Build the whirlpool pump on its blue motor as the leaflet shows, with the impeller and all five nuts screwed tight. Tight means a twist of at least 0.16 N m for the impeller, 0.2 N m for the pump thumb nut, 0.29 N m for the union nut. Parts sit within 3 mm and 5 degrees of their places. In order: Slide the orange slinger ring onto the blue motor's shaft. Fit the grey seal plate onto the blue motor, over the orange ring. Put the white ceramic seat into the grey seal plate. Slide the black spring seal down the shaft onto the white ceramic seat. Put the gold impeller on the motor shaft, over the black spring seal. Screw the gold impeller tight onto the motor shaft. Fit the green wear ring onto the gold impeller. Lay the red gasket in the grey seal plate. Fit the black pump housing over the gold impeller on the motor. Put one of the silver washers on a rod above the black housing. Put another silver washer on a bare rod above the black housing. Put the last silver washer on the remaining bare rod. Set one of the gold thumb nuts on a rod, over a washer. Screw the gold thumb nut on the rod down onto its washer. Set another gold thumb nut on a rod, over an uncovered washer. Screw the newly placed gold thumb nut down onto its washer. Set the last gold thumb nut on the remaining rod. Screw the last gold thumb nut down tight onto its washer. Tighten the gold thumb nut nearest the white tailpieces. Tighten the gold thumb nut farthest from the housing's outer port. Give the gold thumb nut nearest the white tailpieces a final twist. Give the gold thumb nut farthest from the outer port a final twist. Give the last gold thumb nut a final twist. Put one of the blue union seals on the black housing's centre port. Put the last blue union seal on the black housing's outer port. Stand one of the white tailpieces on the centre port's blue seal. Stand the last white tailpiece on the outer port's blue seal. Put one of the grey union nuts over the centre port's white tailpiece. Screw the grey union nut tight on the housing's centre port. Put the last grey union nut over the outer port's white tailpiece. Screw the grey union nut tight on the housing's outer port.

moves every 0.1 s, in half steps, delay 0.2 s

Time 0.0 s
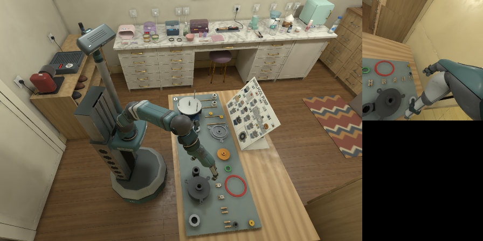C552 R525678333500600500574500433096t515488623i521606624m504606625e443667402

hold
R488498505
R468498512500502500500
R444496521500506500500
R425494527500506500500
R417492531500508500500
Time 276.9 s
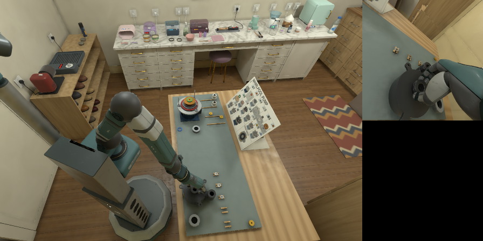C552 R519739330499600496594500467034t513523624i522570626m504572625e456607353

R496500496516528491500
R496500496516526491500
R497498497513524491500
R496498498512520492500
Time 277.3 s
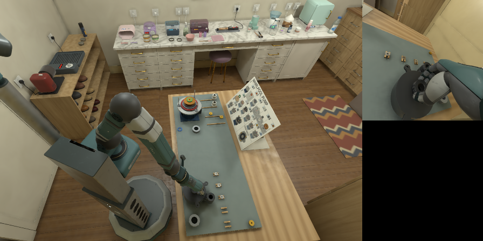C552 R519739330505599509585500448034t514523624i522570626m504572624e456607352

R496500498507514493500t506526493
R497500500504508496500
Rt504520495i499486496m501493499
Rt501507499i499495499m500498500
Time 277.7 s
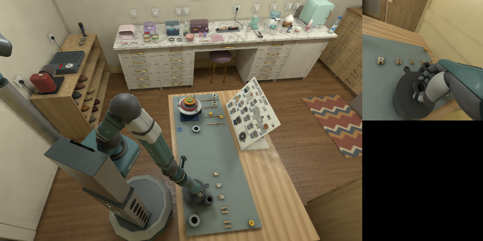C552 R519739330513598516577500436033t514523624i522570626m503572624e456607351

Rt499499500i500501500m500501500
Rt499497500i500503500m500503500
Rt499495500i500505500m500505500
Rt500492499i499509499m500509500
Rt501494500m500506501
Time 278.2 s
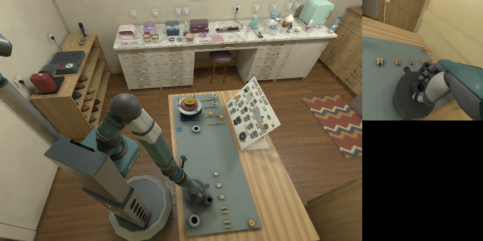C552 R519739330514598516576500435038t514521624i522573626m503574625e456607351

Ri499503500m501501500
hold
Rt501500500
Rt501501500
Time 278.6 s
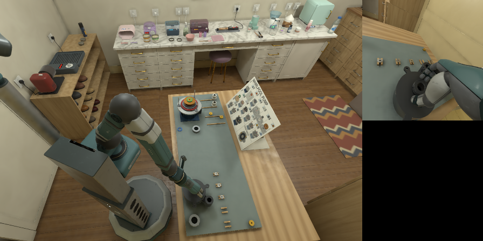C552 R519739330514598516576500435052t514514624i521580625m504581625e456607351

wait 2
R500500500496492504500
R501500501491484508500
R503498503487478509500
R503498503484474509500
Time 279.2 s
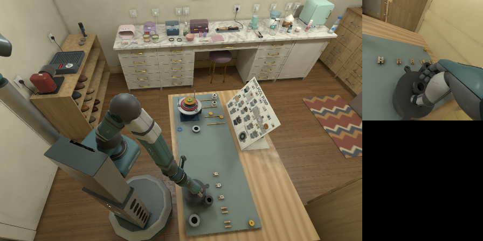C552 R519739330512598515578500437050t515514624i521580626m504579625e456607351

R503500503482472510500
R503500503482470510500
R501500504481470509500
R500500506480470507500
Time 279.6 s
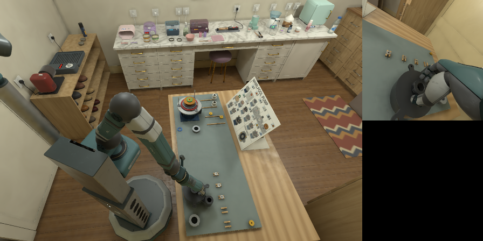C552 R519739330503600505588500453050t515514624i521580626m504579625e456606352

R500500506481470506500
R501500504483472505500
R500500503484478503500
R500500503489484502500
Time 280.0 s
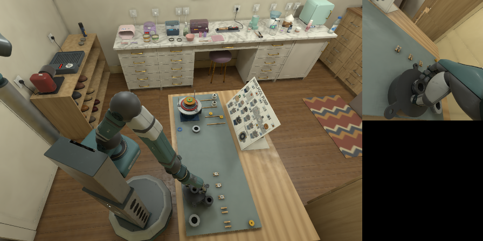C552 R519739330497599489597500477050t515514624i521580626m504579625e456606353

R500500503
hold
R500500500500500500500
hold
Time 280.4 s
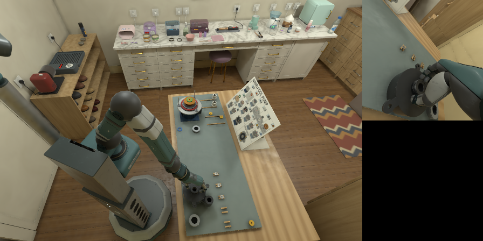C552 R518739330498598482599500486050t515514624i521580626m504579625e456606354

Rt500505500i500495500m500496500
hold
Ri500494500m500496501
Rt500504500i500494500m500496501
Rt500504500i500494500m500495500
Ri500499500m500494500
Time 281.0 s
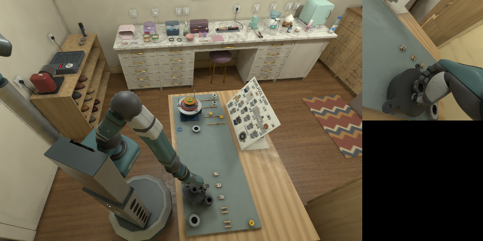C552 R518739330498598482599500486041t515519624i521574626m504575625e456606354

Rt500503499i500496499m500498499
Rt501513497i500490497m500496498
Rt501518496i500486497m500494498
hold
Rt501517496m500493498
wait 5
R499500499504506499500
R499498499510514499500
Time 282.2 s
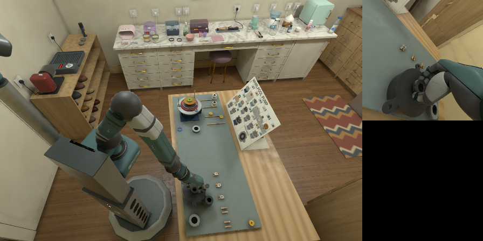C552 R519739330498598482599500486035t515522624i522570626m504572625e456606354

R500498497514522498500
R499498496517526495500t504520495i499486496m501492498
R498498494519528494500t504523494i498484495
R498498494519528494500t505525493i498483495m500491497
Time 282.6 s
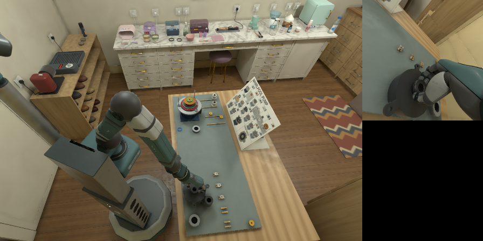C552 R519739330497599489597500477034t514522624i522570626m504572625e456606354

R498500494517530493500
R498500494519530491500
R496498496516528491500
R495498497515526490500
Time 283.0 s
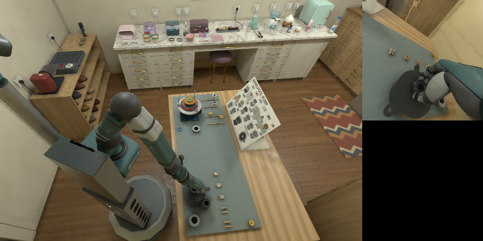C552 R519739330501600503590500457034t514522624i521570625m504572625e456607353

R497498497512522492500
R499500499509514495500
R499500499504508496500
Rt504519495i499487496m501494499
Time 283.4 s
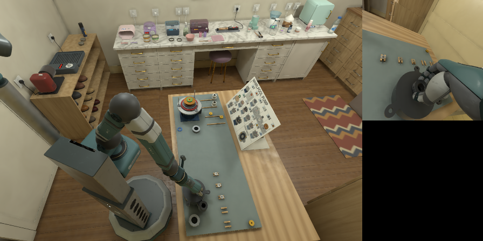C552 R519738330510599513580500441034t514522624i521570625m503572624e456607352

Rt501507499i500496499m500498500
R499500501t500499500i500501500m500501500
Rt500497500i500503500m500503500
Rt500495500i499504500m500504500
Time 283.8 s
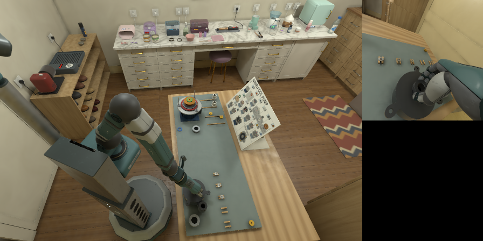C552 R519738330512598514578500438035t514522624i521571625m504572625e456607352

Rt501492500i499508500m500508500
Rt501494500m500505500
Rt501497500i500504500m501502500
hold
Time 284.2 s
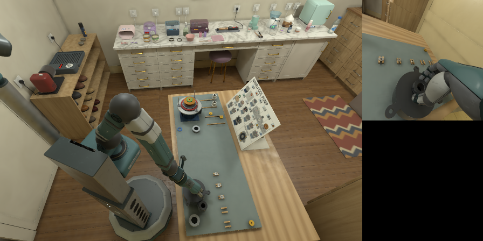C552 R518739330512598515578500438045t514517624i521576626m503577625e456607352

hold
R500500500497494503500
R501502501494488505500
R501504501490482506500
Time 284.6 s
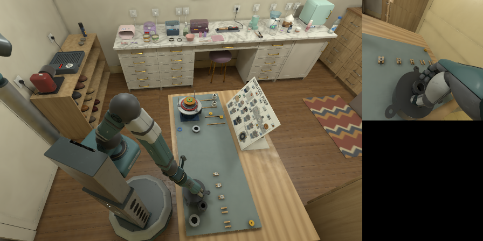C552 R518739330511598514579500438051t515514624i521580626m504580625e456607352

R500504503487478509500
R500504503487478509500
R501504501487478506500
R501504501488482505500
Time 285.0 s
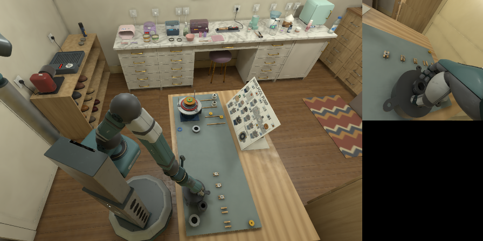C552 R518739330504600507587500450051t515514624i521580626m504580625e456607352

R500502503493488504500
R500500503497494503500
hold
R500500500
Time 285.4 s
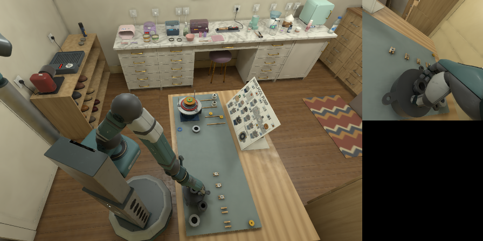C552 R518740330500600500592500460051t515514624i521580626m504580625e457607352

hold
hold
hold
R500500497
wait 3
Rt500506501i500495500m500496501
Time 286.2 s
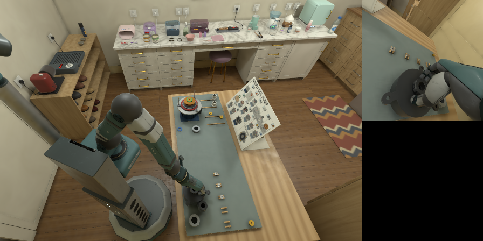C552 R518740330500600500592500460051t515514624i521580626m504580625e457607352

hold
Rt500505500i500495500m500495500
Rt500505500i500494500m500494500
Rt500505500i500494500m500495500
Rt500505500i500494500m500495500
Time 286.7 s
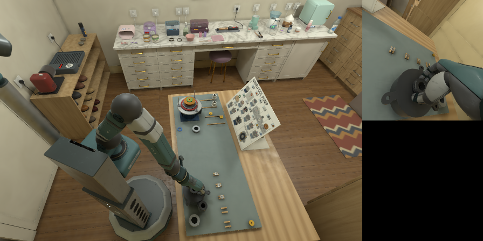C552 R518740330500600500592500460040t515519625i521575626m504575625e457607352

Rt501507498i500495499m500498499
Rt502522494i500486496m500493497
Rt503535487i499477492m500489495
Rt504537485i499475491m500487495
Rt503538485i499474491m500486495
Rm501486496
hold
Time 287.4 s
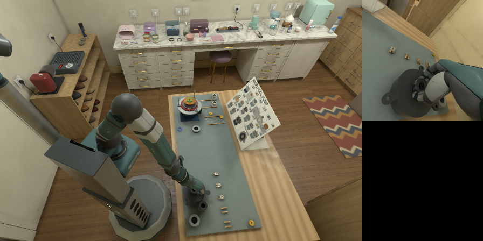C552 R518740330500600500592500460033t515523624i521571625m504572625e457607352

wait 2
R500480500
R500458506
R499444535500492500500
R499438565499484499500
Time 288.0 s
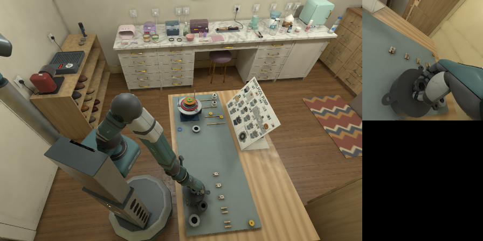C552 R518739329500600500592500460033t515524624i522570625m505572626e456606352

R499444586499478499500
R498452600500474500500
R500456605500472500500t506537485m500485494
R499458608500472500500
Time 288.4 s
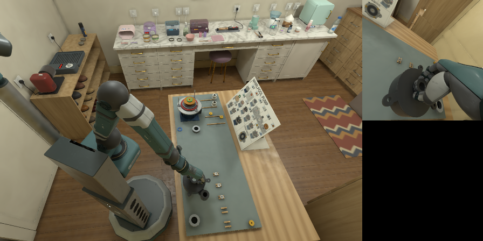C552 R518727342500600500595500470033t514524624i522570625m505572626e445600361

R499458610500472500500
R499460610500472500500
R499460610501470499500
R499458610501470499500
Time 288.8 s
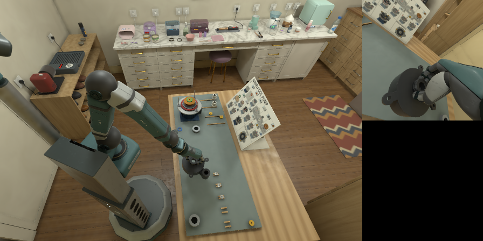C552 R517718364500600499600500491033t515524624i522571625m504572626e435596368

R499458610500470500500
R498458612500472500500
R498458612501472499500
R498456612501472499500
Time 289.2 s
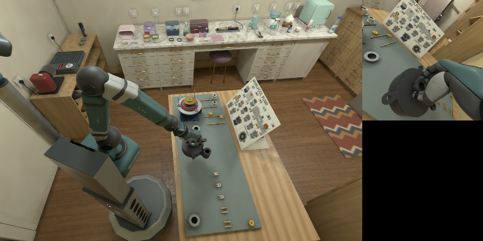C552 R517710386500600499599501513033t515524624i522571625m504572626e427595372

R496458610501474499500
R498458612501474499500
R498458612500474500500
R496458610500476500500
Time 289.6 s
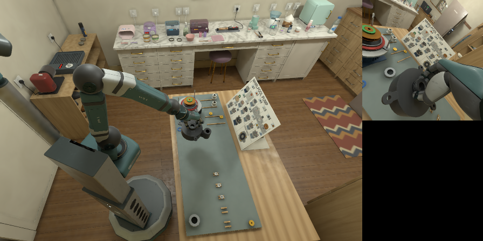C552 R517702409500600499594500533033t516524624i522571625m504572626e425594374

R496458610501478499500
R496456610501478499500
R496456610501478499500
R496458610501480499500
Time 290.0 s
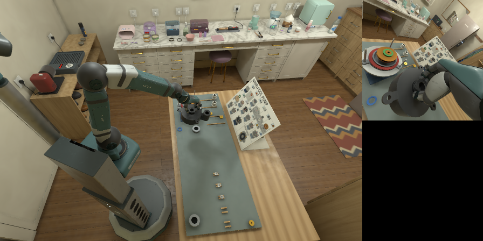C552 R516693431500600499587501550033t516524624i522571625m504572626e427595377

R496460610501480499500
R496464610501482499500
R496484610501482499500
R496508600501484499500
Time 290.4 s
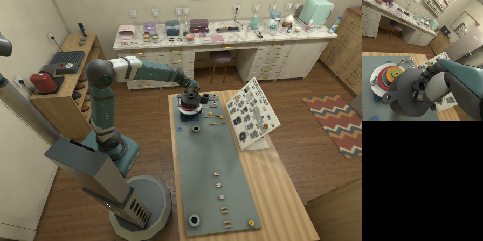C552 R516685454500600499578501563033t516524624i522571625m504572626e432597384

R498546566
R498574528501496499500
R498568507
R499544501
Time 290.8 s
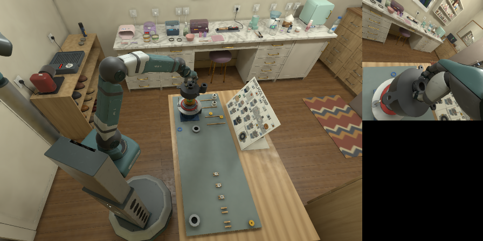C552 R515687474500600498571501571033t516524624i522571625m504572626e439601394

R500520500
hold
R501498499
hold
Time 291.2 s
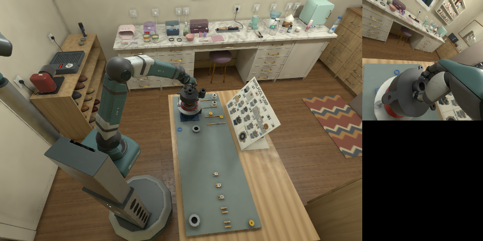C552 R515698475500600499570501571033t516524624i522571625m504572626e442603398

R500498497501500499500
hold
hold
R501496499
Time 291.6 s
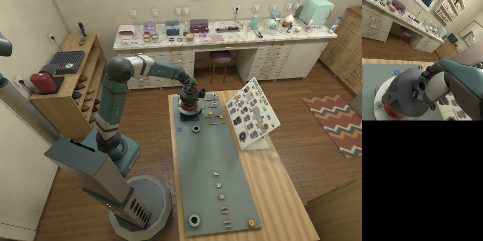C552 R515699475500600499570500571033t516524624i522571625m504572626e442603398

R501498499
R503506495501502499500
R503514492
R502518493501502499500
R502516496
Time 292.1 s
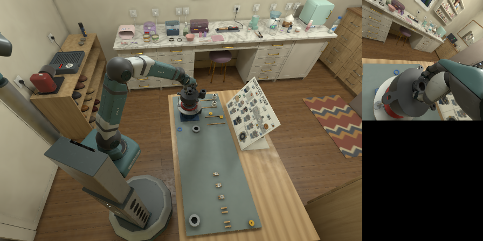C552 R515699475500600500571500571033t516524624i522571625m504572626e442603398

R501508499
hold
hold
hold
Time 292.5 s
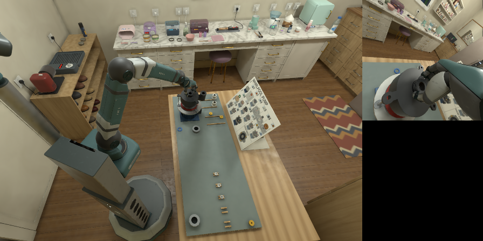C552 R515703474500600500571499570033t516524624i522571625m504572626e444604399

hold
hold
R503496497
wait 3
R499496499
R497496497
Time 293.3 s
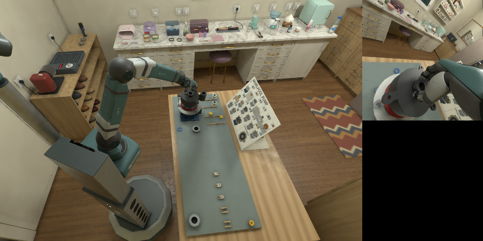C552 R516703474501600500571499570033t516524624i522571625m504572626e444604399

hold
hold
hold
R501498499
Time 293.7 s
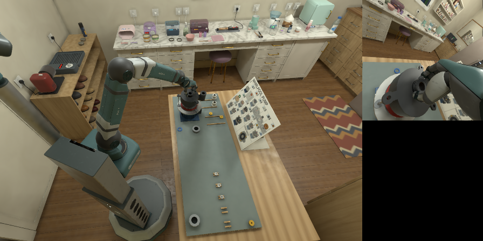C552 R515703474501600500571499570033t516524624i522571625m504572626e443604398

R503502497t505536486m501484494
R503502500
R501500501
R497500500
hold
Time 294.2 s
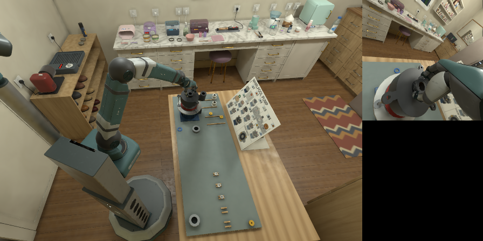C552 R516704474501600500571499570033t516523624i522570625m505572626e444604399

R497498497
R499498496
R502498496
R504498499
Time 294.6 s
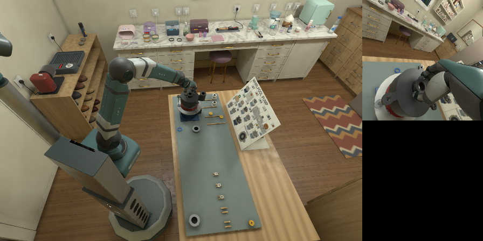C552 R515705474501600500571499570033t516523624i522570625m505572626e444604399

hold
R501498501
R497500500
R496500498
